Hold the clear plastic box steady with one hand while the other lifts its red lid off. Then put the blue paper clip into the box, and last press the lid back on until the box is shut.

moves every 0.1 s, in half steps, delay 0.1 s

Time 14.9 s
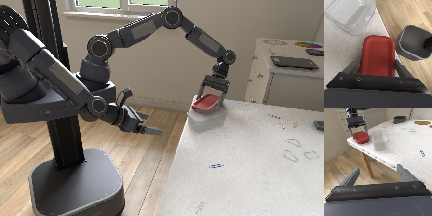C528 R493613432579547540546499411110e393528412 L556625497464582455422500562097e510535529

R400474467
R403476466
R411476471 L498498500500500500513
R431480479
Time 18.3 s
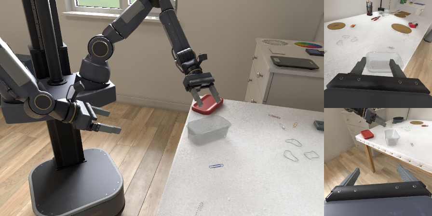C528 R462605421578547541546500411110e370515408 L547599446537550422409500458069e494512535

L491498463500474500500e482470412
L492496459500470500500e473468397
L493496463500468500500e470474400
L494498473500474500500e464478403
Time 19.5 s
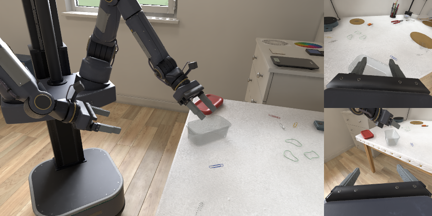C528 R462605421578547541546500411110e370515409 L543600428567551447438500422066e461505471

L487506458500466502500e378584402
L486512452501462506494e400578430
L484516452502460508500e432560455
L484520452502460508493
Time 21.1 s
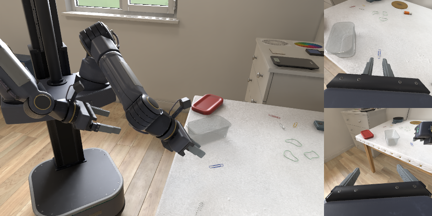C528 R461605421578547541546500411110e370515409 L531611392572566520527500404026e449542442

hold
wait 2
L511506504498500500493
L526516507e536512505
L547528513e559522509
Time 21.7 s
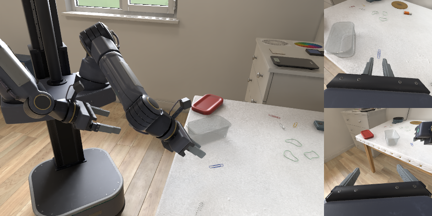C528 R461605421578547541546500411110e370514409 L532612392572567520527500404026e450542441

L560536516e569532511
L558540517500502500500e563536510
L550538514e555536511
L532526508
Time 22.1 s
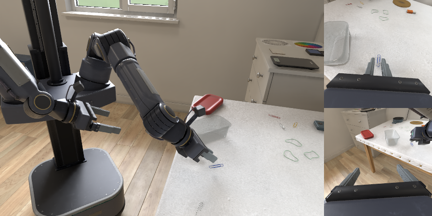C528 R462605421578547541546500411110e370515409 L543619395572567520527500404019e462548444

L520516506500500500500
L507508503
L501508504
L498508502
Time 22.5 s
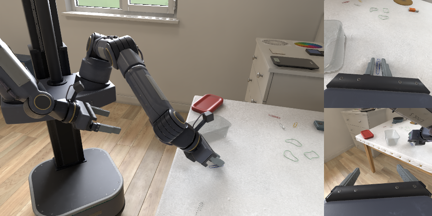C528 R461605421578547541546500411110e370515409 L548624396572567520526500404019e467552445

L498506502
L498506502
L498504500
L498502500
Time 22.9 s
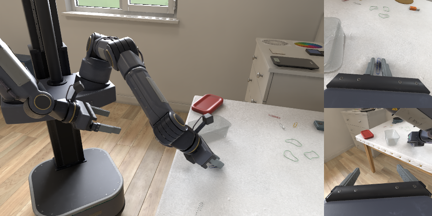C528 R462605421578547541546500411110e370515409 L548626396572567520526500404019e468553445

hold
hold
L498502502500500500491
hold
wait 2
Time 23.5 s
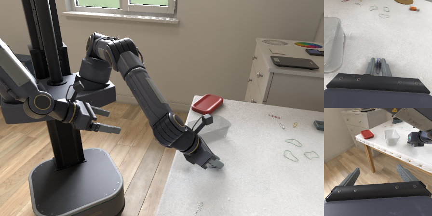C528 R461605421578547541546500411110e370515409 L548626396572566520526500404015e467554445

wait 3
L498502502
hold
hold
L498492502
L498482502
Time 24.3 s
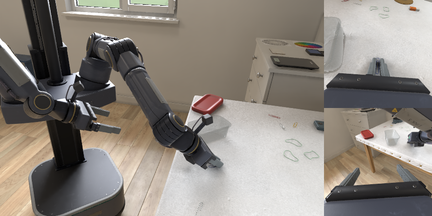C528 R461605421578547541546500411110e370515409 L548626396572566520526500404010e467554445

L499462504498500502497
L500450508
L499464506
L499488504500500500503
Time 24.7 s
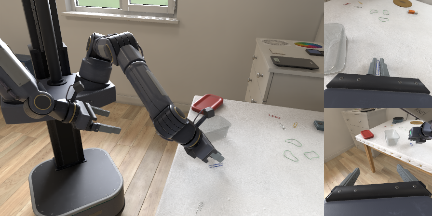C528 R462605421578547541546500411110e370515409 L548621397572567519526500404009e467548446

hold
hold
L498498502500500500521
hold
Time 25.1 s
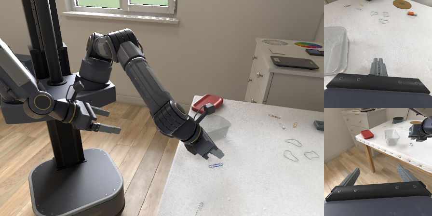C528 R462605421578547541546500411110e370515409 L549618397572567519526500404007e467547446

hold
hold
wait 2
L498504500500500500495
L498512500500498500500
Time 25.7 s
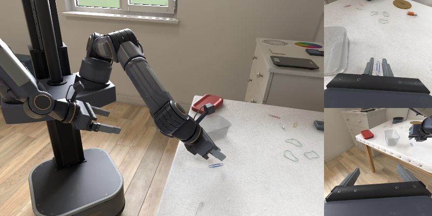C528 R462605421578547541546500411110e370515409 L548618397572567519526500404024e467547446

L498522502500496500500
L500526502500496500500
L500522500
L498518500500498500500
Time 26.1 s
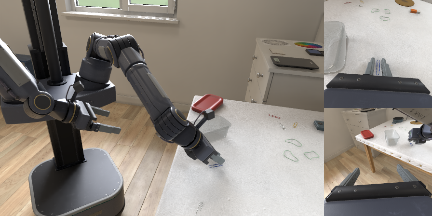C528 R462605421578547541546500411110e370515409 L549623397571567521528500404019e468551445

L498510500
L498510502
L500506502
L500506502
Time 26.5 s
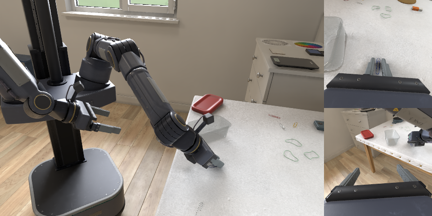C528 R461605421578547541546500411110e370515409 L548626397571567522529500404019e469554445

hold
hold
L498504502500500500490
hold
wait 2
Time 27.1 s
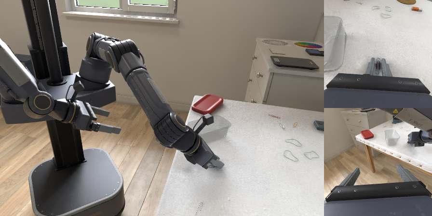C528 R461605421578547541546500411110e370515409 L549626397571567522529500404018e469555445

hold
hold
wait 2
L499492504
L499478504
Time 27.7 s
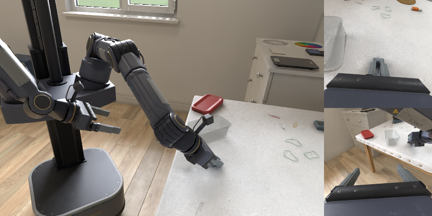C528 R461605421578547541546500411110e370515409 L549626397571567522529500404010e469555445

L500454508
L499440516
L502436538498500502500
L503444565499500504500e494408530
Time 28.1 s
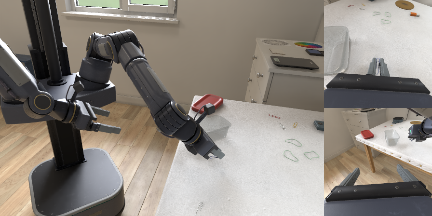C528 R462605421578547541546500411110e370515409 L549617399571567521529500404010e468547446

L504454589499500506500e494404540
L504462603498500509500e498406551
L505470607498498509500
L506474611498498509500
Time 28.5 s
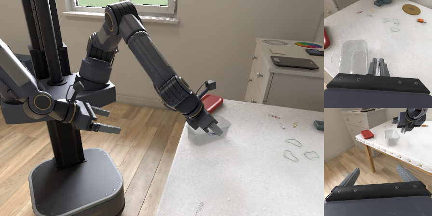C528 R461605421578547541546500411110e370515409 L550608418568571520529500404010e467526455

L504482613498500509500
L504488609498500509500
L505494607500500508500
L504498599500498508500
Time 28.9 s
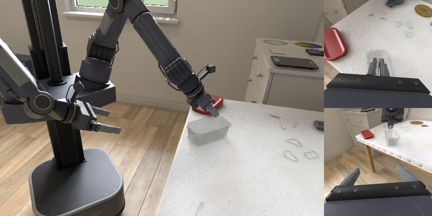C528 R462605421578547541546500411110e370515409 L551604441563575519529500404010e468512469

L504508579498498509500
L502516549497500507500
L501534526498500509500e518508500
L498548509496500511500e525522491
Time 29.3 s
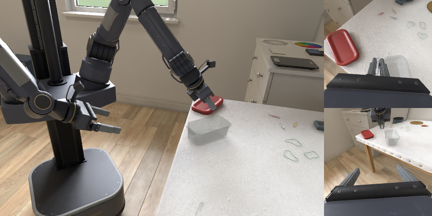C528 R462605421578547541546500411110e370515409 L552607455559579518529500404010e471506478

L498556502496500513500e533528491
L498554500496500513500
L498544500498500509500
L498536500497500507500
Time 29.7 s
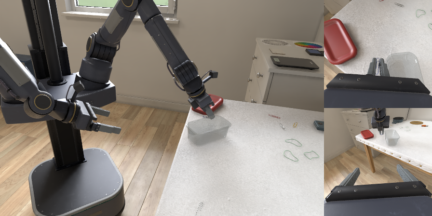C528 R462605421578547541546500411110e370515409 L552619456551584516529500404010e477511477

L498520500
L498510502498500502500
L498504500
hold
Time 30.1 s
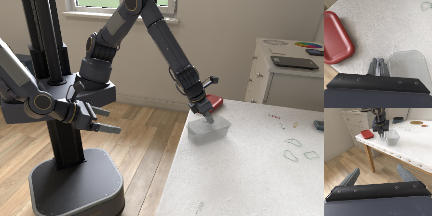C528 R462605421578547541546500411110e370515409 L552623456549586515529500404010e480514476

hold
hold
L497490505
L495482507
L494464511
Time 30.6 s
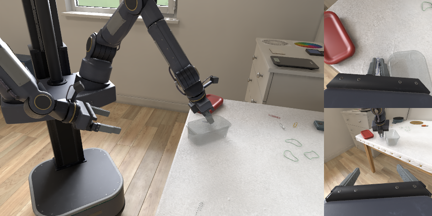C528 R462605421578547541546500411110e370515409 L552623456549586515529500404010e480514476

L494448509
L494434501
L494430489
L494444469501500496500
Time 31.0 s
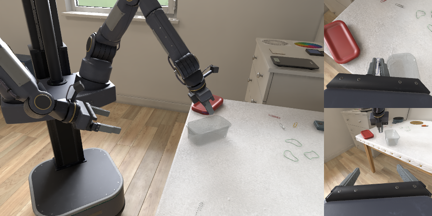C528 R462605421578547541546500411110e370515409 L551611457549586515529500404010e478508482

L493464446503500493500
L492484428503500493500
L489500425501500494500
L489518437501500496500e491534447
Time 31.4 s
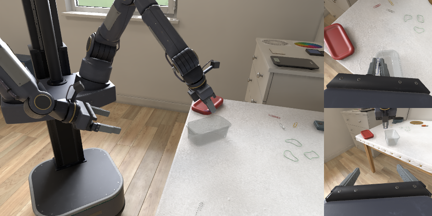C528 R462605421578547541546500411110e370515409 L550605445552584516529500404010e475507480

L492536451e498540449
L495552476498500502500e509538465
L498562492497500505500
L500556500497500507500
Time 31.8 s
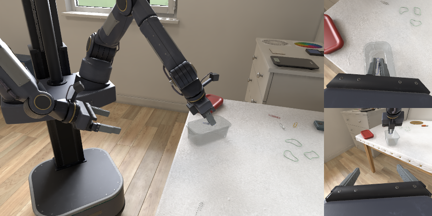C528 R462605421578547541546500411110e370515409 L549614437552584516529500404010e475514470

L498546500
L498528502498500502500
L496514501498500502500
L498504502
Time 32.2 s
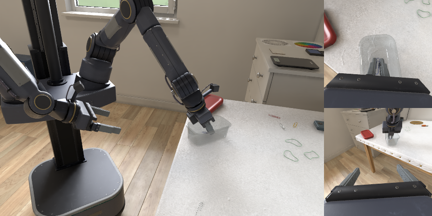C528 R462605421578547541546500411110e370515409 L549623436550585515529500404010e478520468

hold
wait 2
L498498500500500500510
hold
L498498500
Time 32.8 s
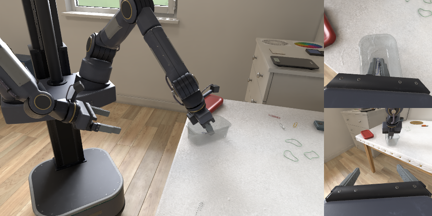C528 R462605421578547541546500411110e370515409 L549623436549586515529500404010e478520468

hold
hold
hold
hold
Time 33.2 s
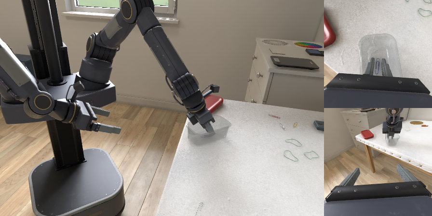C528 R462605421578547541546500411110e370515409 L549623436549586515529500404020e478520468

hold
L498486500500500498500
L500470500501500496500
L500446500501500494500
L500430500503502493500
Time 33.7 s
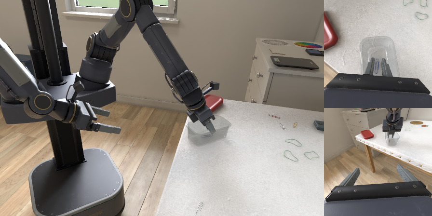C528 R462605421578547541546500411110e370515409 L549619436551585515529500404020e477518468

L501430504503506493500
L504440509503514493506
L506462519501522496500
L507484527500530498511
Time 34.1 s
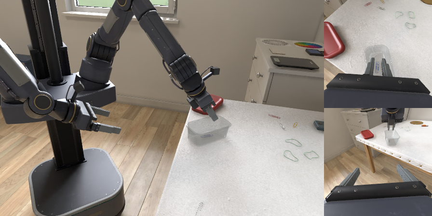C528 R462605421578547541546500411110e370515409 L550606437556582513522500402020e474511474

L508496531500534500500
L509498533500538500510e506478542
L508498531500538500500
L507500533498536500505
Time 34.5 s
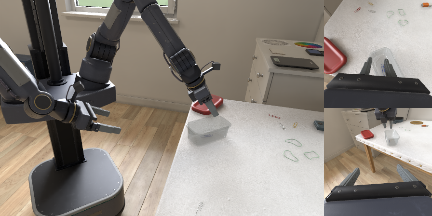C528 R462605421578547541546500411110e370515409 L552605444557582498497500400036e475505482

L506500531498536500500
L506500531500538500505
L506498531500536500500
L504498532498536500505
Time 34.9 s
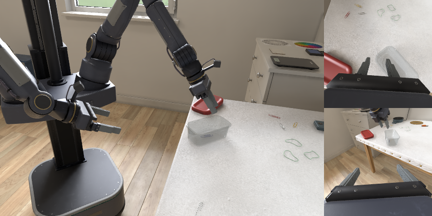C528 R462605421578547541546500411110e370515409 L553606450555582483470500405046e478502494

L504500532498536500500
L505500534500538500505
L504500532500538500500
L505498534500536498505
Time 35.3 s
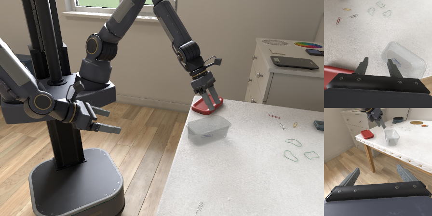C528 R462605421578547541546500411110e370515409 L555606457548582468445500416056e485502511

L505498534498536498500
L504498532498536500504
L504498532500536500500
L502498532500538500505
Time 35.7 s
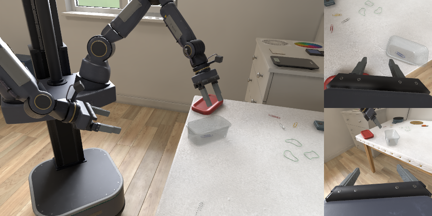C528 R462605421578547541546500411110e370515409 L556606463538582457426499433065e491509532

L503498534498538500500e521566596
L505498534498538498505e521574592
L505496534500538498500e515572576
L503496534500538500505e513572565
